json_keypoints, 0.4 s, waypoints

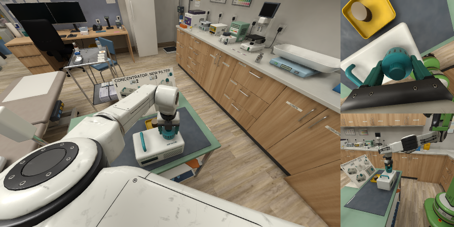R 796 14 167, 0 0 -100, -47 -88 0, 69. Camera 511 158 655, 59 -32 -74, -47 -88 0
{"arm": {"points": [796.4, 13.6, 287.1, 817.3, 52.5, 167.0, 775.3, -25.5, 167.1]}}

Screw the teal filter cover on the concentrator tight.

{"arm": {"points": [797.4, 13.3, 285.7, 820.8, 56.7, 165.6, 773.9, -30.3, 165.8]}}
